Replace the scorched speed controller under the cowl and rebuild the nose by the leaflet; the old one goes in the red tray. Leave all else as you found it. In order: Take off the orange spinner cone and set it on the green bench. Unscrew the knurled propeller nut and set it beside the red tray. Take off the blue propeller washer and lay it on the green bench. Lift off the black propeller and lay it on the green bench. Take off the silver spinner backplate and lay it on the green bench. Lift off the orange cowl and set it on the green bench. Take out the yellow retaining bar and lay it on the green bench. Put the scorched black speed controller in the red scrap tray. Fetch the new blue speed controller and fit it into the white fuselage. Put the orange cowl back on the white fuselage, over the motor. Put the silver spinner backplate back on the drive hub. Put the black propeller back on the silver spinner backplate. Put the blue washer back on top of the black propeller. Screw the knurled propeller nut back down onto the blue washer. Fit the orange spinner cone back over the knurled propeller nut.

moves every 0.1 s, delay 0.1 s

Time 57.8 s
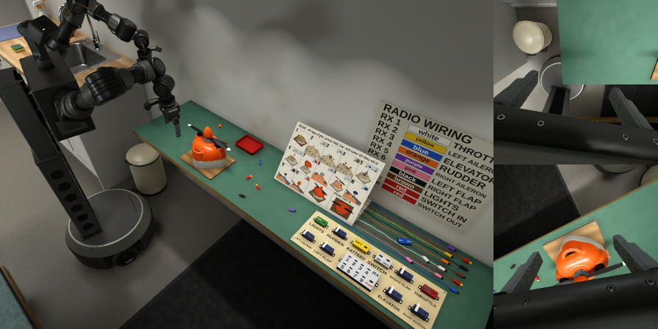C544 R416721532500600500444500583110e382637482 L372713629500600500556500417110e308621644

hold
B500500503
B500500510
B500500521
R500500502 L499500502 B500500532
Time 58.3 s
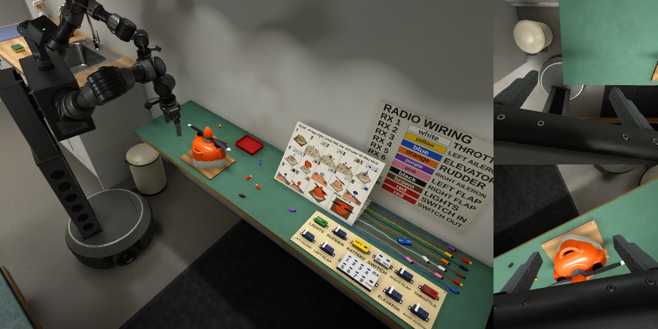C544 R416721535500600500442500582110e383637483 L371713631500600500558500418110e307621645

B500500541
B500500549
R499499501 B500500558
R499499501 B500500566
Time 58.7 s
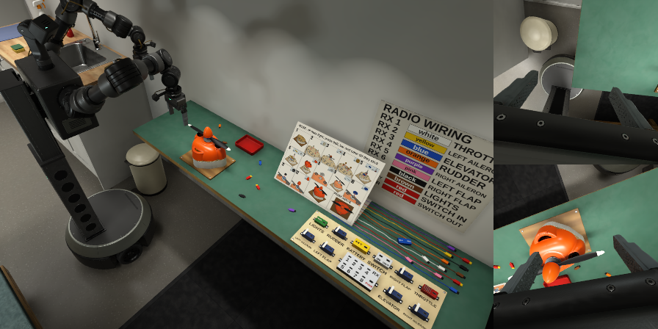C544 R420721556500600500432500573110e392637498 L362713645500600500568500427110e298621649

L499500501 B500500569
B500500574
B500500577
B500500579
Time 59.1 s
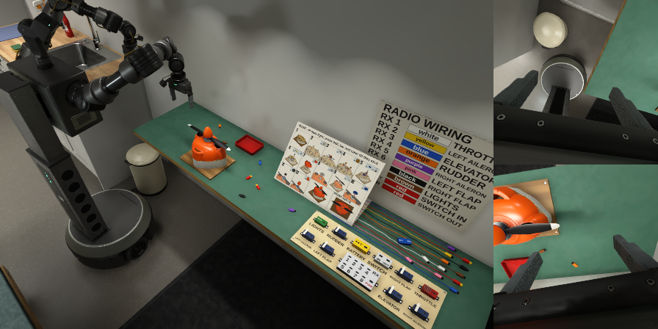C544 R419721590500600500418500557110e405637526 L343713664500600500582500443110e280621654

B500500579
B500500577
R500500500 B500500576
B500500573
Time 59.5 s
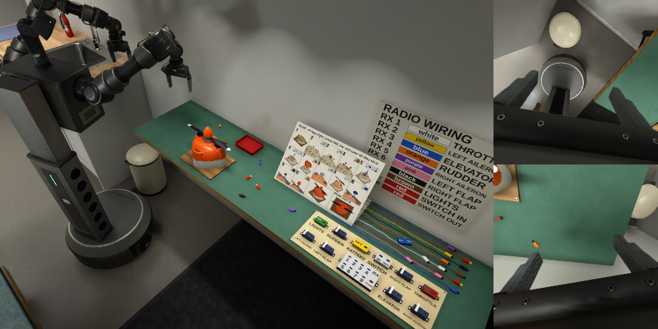C544 R410721625500600500407500536110e411637560 L318713679500600500593500464110e260621655

B500500565
B500500560
B500500553
B500500543
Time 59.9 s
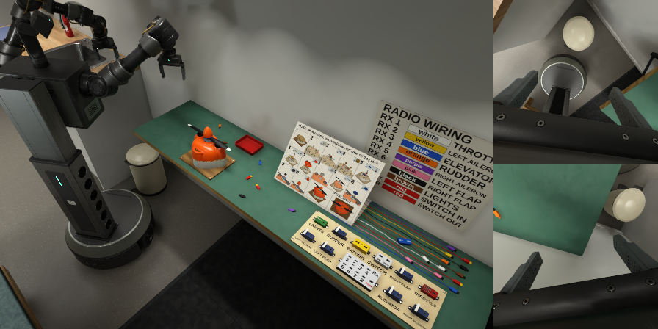C544 R396721653500600500401500517110e410637591 L296713688500600500599500483110e242621652

R501500498 B500500534
B500500524
L501499499 B500500514
R501499498 L502499499 B499500507
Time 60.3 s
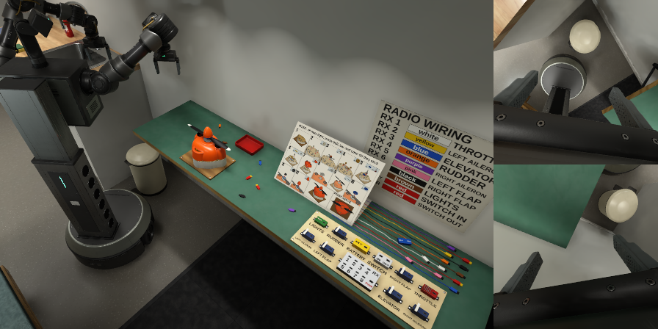C544 R388721664500600500400500508110e407637606 L285713690500600500600500493110e234621649

B493500510
R501500499 B485500521
R499499499 L498499498 B476499535
B467499548
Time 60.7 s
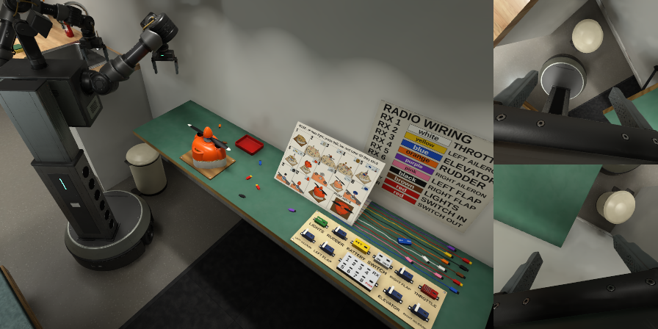C544 R384722666500600500400500503110e405637608 L280714687500600500600500497110e231621644

R496497498 B460498557
R498499498 L498499498 B455497566
B452497570
R500500500 B449497572
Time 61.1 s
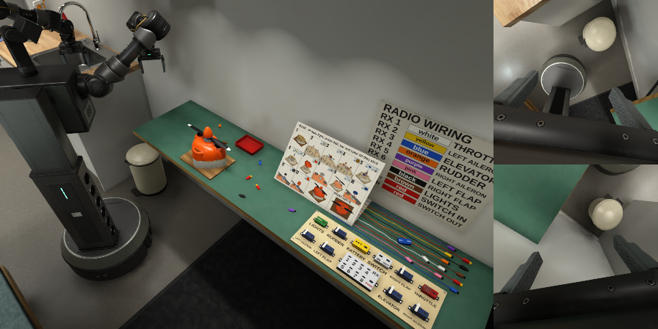C544 R361721667500600500402500481110e394637616 L254713666500600500598500519110e215621612

B449497573
B450497573
B452497570
B457497563
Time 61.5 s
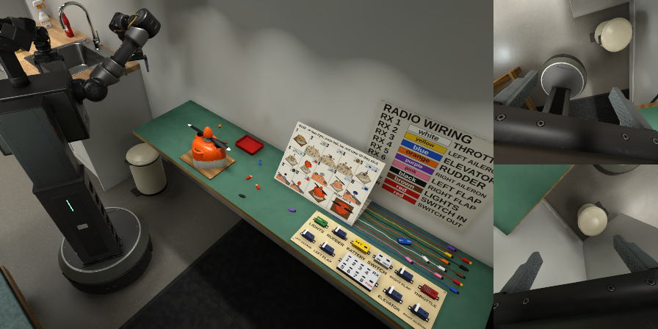C544 R340721664500600500407500463110e384637620 L236713642500600500593500537110e209621586

B463498553
B469498542
R502501502 B478499531
L501501502 B487499518
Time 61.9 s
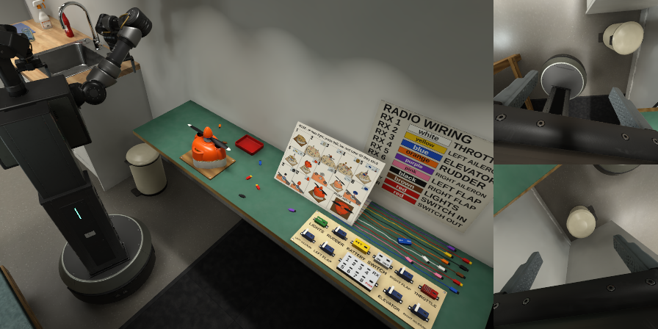C544 R324721659500600500415500448110e373637623 L225713619500600500585500552110e207621556

R501501501 B495500504
L500501503 B499500490
B501500475
R502500500 L502500500 B501500460
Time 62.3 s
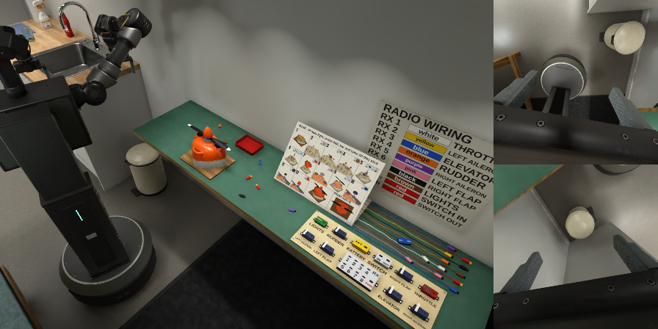C544 R327721658500600500414500449110e374637622 L227714620500600500586500551110e208621555

L503499499 B500500448
R503500498 L503499499 B500500439
B500500432
B500500429
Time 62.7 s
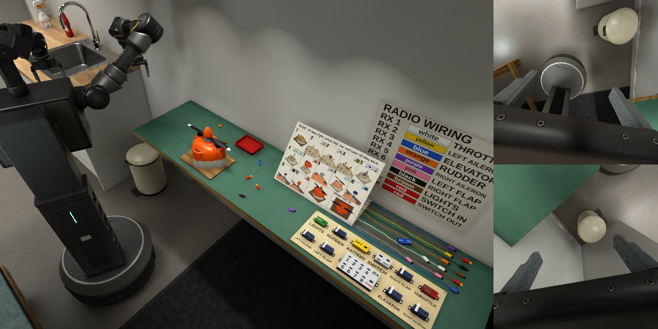C544 R351721648500600500407500464110e390637607 L247713627500600500593500536110e216621566

R500500500 L500500500 B500500431
B500500437
B500500445
R499499500 B500500458
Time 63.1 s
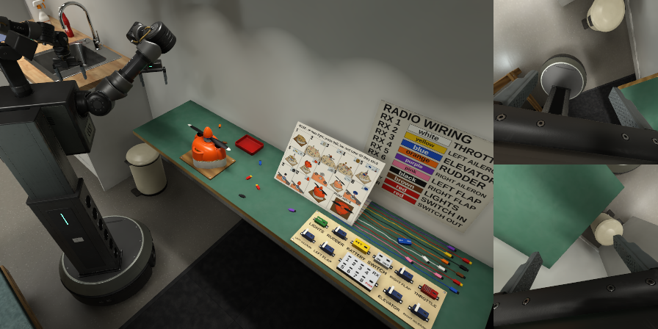C544 R378722631500600500401500484110e408637582 L271713631500600500599500517110e229621578

R498499501 B500500471
L497500501 B500500486
R497499501
L497500500
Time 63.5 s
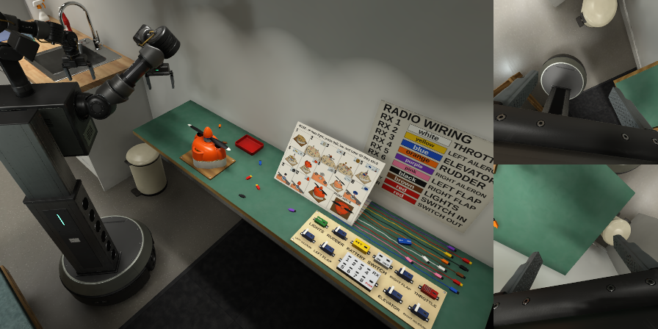C544 R386721623500600500400500491110e414637569 L280713632500600500600500509110e236621583

hold
hold
hold
hold
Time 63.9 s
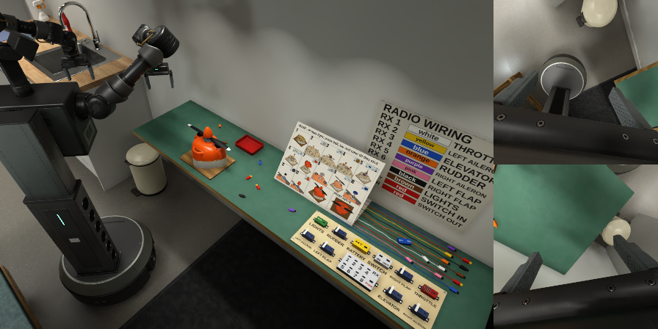C544 R386721624500600500400500491110e413637570 L279713632500600500600500509110e235621583

hold
R507500491500501500460e504498489
R517500481500502500460e509497477
R528499470500502500460e512495464
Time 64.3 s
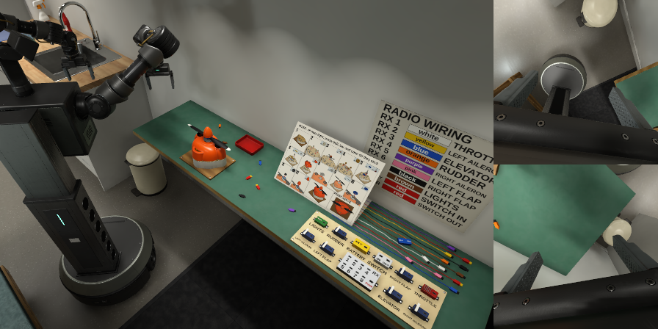C544 R387721621500600500400500492101e414637568 L279714632500600500600500509110e235621583

R536499461500503500464e513494454
R540500456500504500500e514498448
R541500455500504500500e511500447
R541500456499504499500e506499448
